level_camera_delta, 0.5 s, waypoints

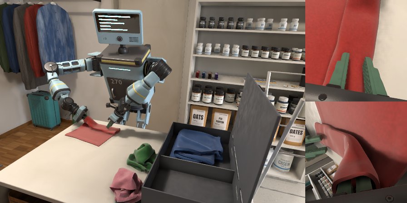R -400 631 1242, 79 59 -16, -57 81 17, 3. L -265 621 1192, -53 82 20, 35 0 94, 24. Base. Camera 1467, 1 35 94, 100 -4 0

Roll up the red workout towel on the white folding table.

R500500500500500500498 L500505499500500500500
